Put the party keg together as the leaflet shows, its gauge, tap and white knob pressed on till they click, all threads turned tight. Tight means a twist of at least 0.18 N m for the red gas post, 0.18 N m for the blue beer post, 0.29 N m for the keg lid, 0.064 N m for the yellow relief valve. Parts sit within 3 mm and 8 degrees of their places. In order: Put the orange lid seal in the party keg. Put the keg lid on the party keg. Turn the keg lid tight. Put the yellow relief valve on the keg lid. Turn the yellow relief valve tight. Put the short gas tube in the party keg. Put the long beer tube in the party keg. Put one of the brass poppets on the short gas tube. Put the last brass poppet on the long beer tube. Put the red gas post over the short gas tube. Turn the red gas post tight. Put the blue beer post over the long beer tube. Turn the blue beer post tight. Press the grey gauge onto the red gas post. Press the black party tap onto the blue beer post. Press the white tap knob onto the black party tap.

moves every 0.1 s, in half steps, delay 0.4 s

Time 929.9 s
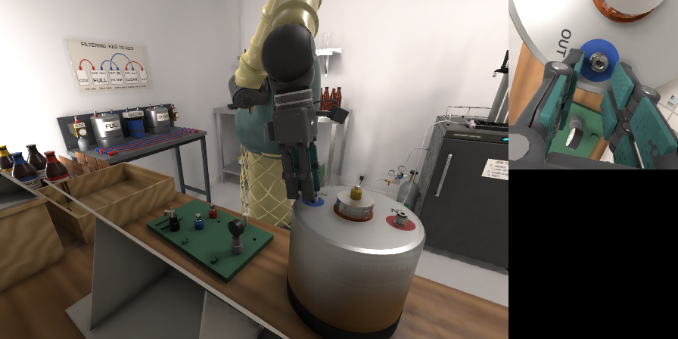C522 R523550351515598491453500411028e537422451

R462416534472534491500
R444440552466538488500
R433486559467536486500
R433528559471536487500
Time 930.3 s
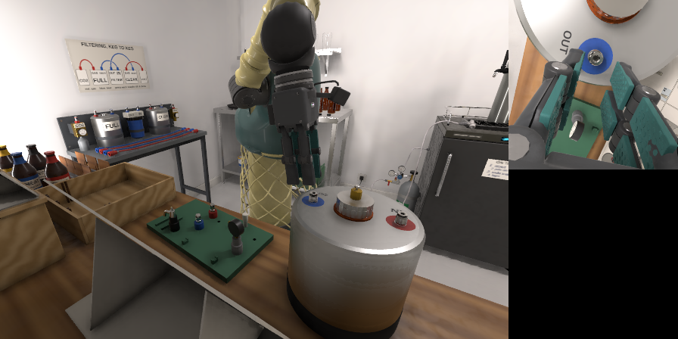C522 R522538352516598485446496416029e537415462

R442558551483534487500e383464511
R452568544493532488500e403484486
R460576538501532488500e445504466
R462588536510534490500e482520449
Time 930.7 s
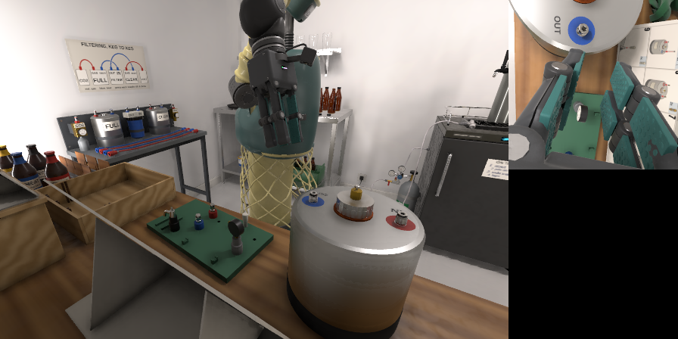C522 R512528362516591462427485433029e529403476

R467600533520536491500e527538435
R473606529528536493500e583558426
R479606523532536497500e608574421
R487608519534538500500e616590419
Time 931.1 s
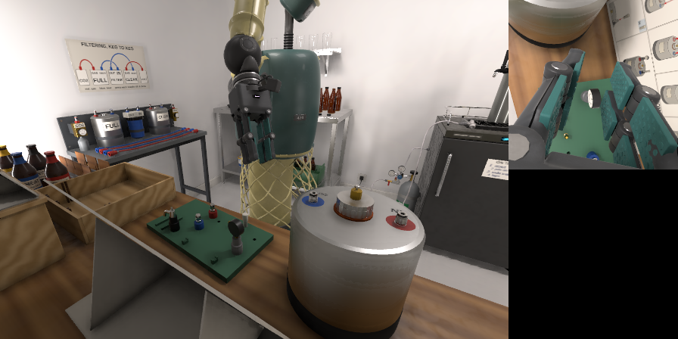C522 R501542372513586451412488455028e508399474

R489602516528534501500e594590424
R492588508516524501500e545570436
R496568504506514500500e506544450
R498546502e486524465
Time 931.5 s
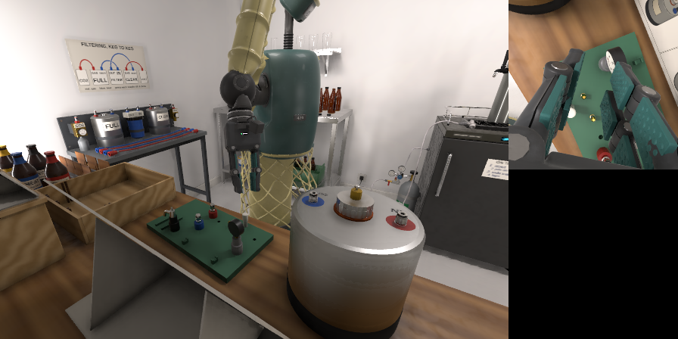C522 R495564378506593465402499479028e519410459

R500526502
hold
hold
R500498500
